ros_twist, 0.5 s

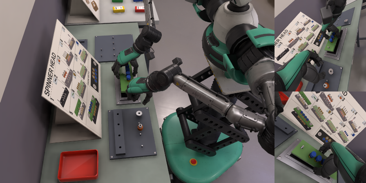R 471 1 59, 0 0 -100, 100 1 0, 52, tips 15 14 124, 24 81 125, 6 81 125, -10 40 62, -21 39 56. L 435 193 110, 2 1 -100, -77 64 -1, 25, tips 15 -27 124, 24 -67 126, 6 -66 125, -10 -40 66, -21 -39 60. Base. Camera 522 783 808, -9 -67 -74, -99 11 2

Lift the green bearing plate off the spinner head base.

right_twist: {linear: {x: 0.000, y: -0.001, z: 0.085}, angular: {x: 0.00, y: 0.00, z: 0.00}}
right_gripper: {position: 0.037}
right_thumb: {thumb_x: 0.000, thumb_y: 0.000, thumb_z: 0.000}
right_index: {index_x: 0.000, index_y: 0.000, index_z: 0.000}
right_middle: {middle_x: 0.000, middle_y: 0.000, middle_z: 0.000}
right_ring: {ring_x: 0.000, ring_y: 0.002, ring_z: -0.006}
right_little: {little_x: -0.001, little_y: 0.001, little_z: -0.004}
left_twist: {linear: {x: 0.000, y: 0.000, z: 0.000}, angular: {x: 0.00, y: 0.00, z: 0.00}}
left_gripper: {position: 0.025}
left_thumb: {thumb_x: 0.000, thumb_y: 0.000, thumb_z: 0.000}
left_index: {index_x: 0.000, index_y: 0.000, index_z: 0.000}
left_middle: {middle_x: 0.000, middle_y: 0.000, middle_z: 0.000}
left_ring: {ring_x: 0.000, ring_y: 0.000, ring_z: 0.000}
left_little: {little_x: 0.000, little_y: 0.000, little_z: 0.000}
cmd_vel: {linear: {x: 0.000, y: 0.000}, angular: {z: 0.000}}
